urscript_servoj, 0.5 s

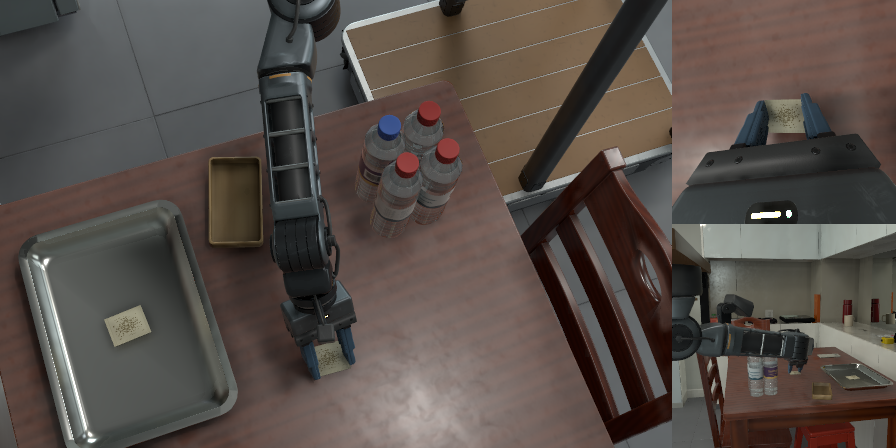R joints -21 78 -92 55 -85 48 -24, 768 641 778, -5 58 -81, 100 8 0, 47. Torso joints 223. Camera 970 926 2198, -19 -32 -93, -94 34 7
servoj([-0.3612, 1.3668, -1.6102, 0.9681, -1.4796, 0.8382, -0.4173])
rq_move(128)
set_torso([0.223])

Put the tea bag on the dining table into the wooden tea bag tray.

servoj([-0.3637, 1.3681, -1.6129, 0.9663, -1.4839, 0.8355, -0.4081])
rq_move(217)
